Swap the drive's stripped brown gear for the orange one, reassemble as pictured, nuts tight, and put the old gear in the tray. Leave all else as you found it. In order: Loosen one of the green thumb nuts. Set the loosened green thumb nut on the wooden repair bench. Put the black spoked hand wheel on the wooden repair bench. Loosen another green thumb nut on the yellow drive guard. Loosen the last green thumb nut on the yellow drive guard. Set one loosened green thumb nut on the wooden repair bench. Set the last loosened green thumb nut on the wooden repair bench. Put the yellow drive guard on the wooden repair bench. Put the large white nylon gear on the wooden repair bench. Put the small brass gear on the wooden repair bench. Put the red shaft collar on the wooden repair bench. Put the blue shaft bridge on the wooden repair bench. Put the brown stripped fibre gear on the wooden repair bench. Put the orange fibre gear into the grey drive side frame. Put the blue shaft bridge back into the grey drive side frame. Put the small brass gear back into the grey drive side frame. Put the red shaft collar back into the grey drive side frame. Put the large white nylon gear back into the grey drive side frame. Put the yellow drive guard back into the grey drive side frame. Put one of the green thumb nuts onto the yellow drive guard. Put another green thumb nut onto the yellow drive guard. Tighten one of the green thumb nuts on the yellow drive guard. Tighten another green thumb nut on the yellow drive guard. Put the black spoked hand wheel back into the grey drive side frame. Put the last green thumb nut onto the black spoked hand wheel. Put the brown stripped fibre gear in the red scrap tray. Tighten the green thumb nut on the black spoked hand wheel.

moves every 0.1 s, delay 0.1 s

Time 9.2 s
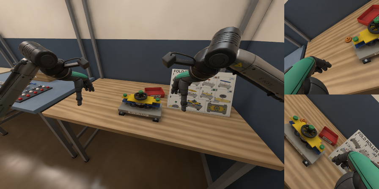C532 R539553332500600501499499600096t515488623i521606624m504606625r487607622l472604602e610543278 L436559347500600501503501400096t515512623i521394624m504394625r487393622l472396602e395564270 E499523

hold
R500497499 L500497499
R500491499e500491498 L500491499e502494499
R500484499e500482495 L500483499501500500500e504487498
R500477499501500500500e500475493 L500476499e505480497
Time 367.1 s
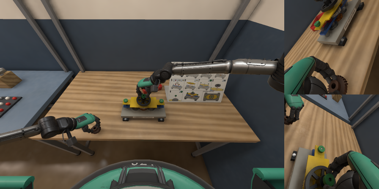C548 R504607347500600500411500546020t515528624i524563625m507563625r490540561l479540555e594530298 L433636307500600500442500418020t515473624i523438625m506437626r490457556l478459551e374538236 E500547

R500501499500528500500
R500501499500534500500t504517495r500501497l500500498
R500501499500540500500
R500501500500546500500
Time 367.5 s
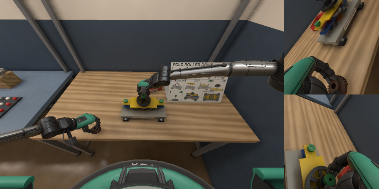C548 R504608347500600500437500577020t513528624i524562625m507563625r490540558l479540552e594530298 L432636308500600500442500418020t515473624i523438625m506437626r490457556l478459551e374539236 E500547

R499501500501549500500r500501499l500501499e477511512
R499500500501549499500
R499500500500549499500e463509515
R499500500500550499500t505517495r499501499
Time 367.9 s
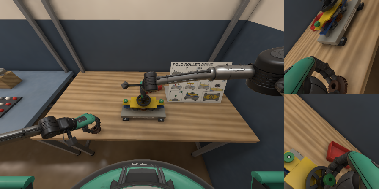C548 R504608347499600500500500600020t514528624i524562625m507563625r490541557l478541551e586535302 L432636308500600500442500418020t515473624i523438625m506437626r490457556l478459551e374539237 E500547

R499500500500550499500e457510512
R499500500500549499500
R498500500500549499500
R498500500500544499500
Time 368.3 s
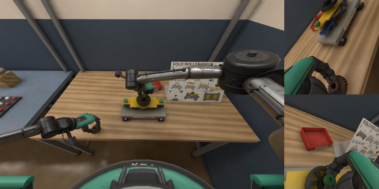C548 R504607347499600500565501576020t514528624i524562625m507563625r490542556l478541551e570539307 L433636307500600500442500418020t515473624i523438625m506437626r490457556l478459551e374539236 E500547

R498500500500527500500e477507501
R499500500500511500500
hold
hold
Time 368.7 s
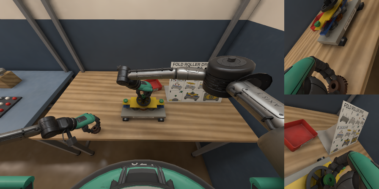C548 R504608347500600500587500550020t514528624i524562625m507563625r490542556l478541551e561543307 L432636308500600501442501418020t515473624i523438625m506437626r490457556l478459551e374539236 E500547

R498500500500499500500t504512497i498494498m499494497r500501500
R498499500500497500500t501503499i499498499m500498499r500501500
R499496500500495500500t500499500i500501500m500501500r500499500
R500493500500493500500t500498500r500499500
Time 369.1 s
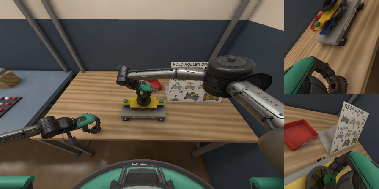C548 R504607347500600500585500552021t514528624i524564625m506564625r490543556l478541551e560543307 L432636307500600500442500418020t515473624i523438625m506437626r490457556l478459551e374539236 E500547

R500491500500488501500t500498500i500501500m500501500
R500491500500481501500t500498500i500502500m500502500
R501494500500468500500t500494500i500507500m500507499r500500502l500499501
R501498500500455500500t500496500r500499504l500499503e536484495
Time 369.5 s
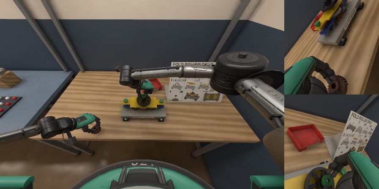C548 R504604347499600500572500570026t514525624i524566625m506566626r490541556l478541551e565540307 L433636307500600500442501418020t515473624i523438625m506437626r490457556l478459551e374539236 E500547

R501500500500448500500m500505500l500499503
R501500499500446501500t501500500m500501500r500499506l501499506
R501500499499446501500e544490484
R501500500499446501500i499500500r500500504
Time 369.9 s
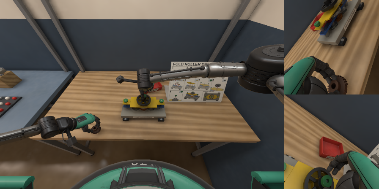C548 R504604346500600500505500600035t515522624i524572626m506572625r490540562l479540556e581535304 L433636307500600500442501418020t515473624i523438625m506437626r490457556l478459551e374539236 E500547

R501499500500447501500r500500502l500500502 L500500500
R501501499500448501500r500500502e521487488 Li500506498
R501500501500455501500
R501498502500462501500
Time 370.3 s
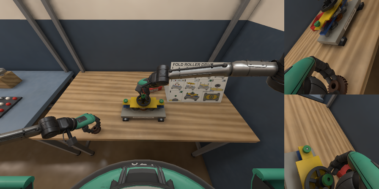C548 R504605346501600500435501576035t515522624i523572626m506572625r490540565l479539559e594531298 L433636308500600500442501418020t515473624i524438625m506437626r490457556l478459551e374539237 E500547

R500500501499466501500
R500499502499466501500
R500500501500465501500e498529502
R500500500500464501500
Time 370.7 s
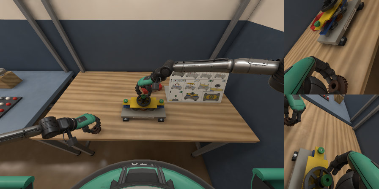C548 R504604347501600500406501535035t515522624i523572626m506572625r490540566l478539559e595531298 L433637308500600500442500418020t515473624i524438625m507437626r490457556l478459551e374539237 E500547

R501501500499459501500
R499499500499452501500
R499500500500447501500
R499500500500445500500e450508518
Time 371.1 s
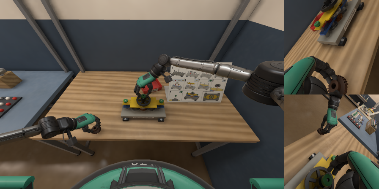C548 R504604347500600500404500474035t515522624i523572626m506572625r490540566l478539559e589542300 L432636308500600500442500418020t515473624i524438625m507437626r490457556l478459551e374539236 E500547

R499500500500445500500
R500499500500446499500
R500499500500446499500e437495508
R500499500501446499500
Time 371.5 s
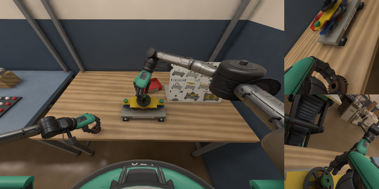C548 R504604346498600500450499413035t515522624i523572626m506572625r490540566l478539559e568545306 L433636307500600500442500418020t515473624i524438625m507437626r490457556l478459551e374539236 E500547

R500503500501460498500
R501509500501479498500
R502510500501492498500
hold
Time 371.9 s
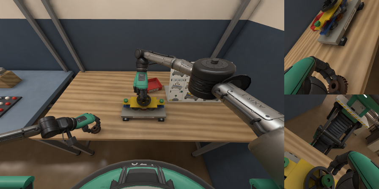C548 R504606346499600500496500400035t515522624i523572626m506572625r490540566l478539559e550544307 L433636308500600500442501418020t515473624i524438625m507437626r490457556l478459551e374539236 E500547

R501501501500500499500
hold
hold
Ri500498500m500499500
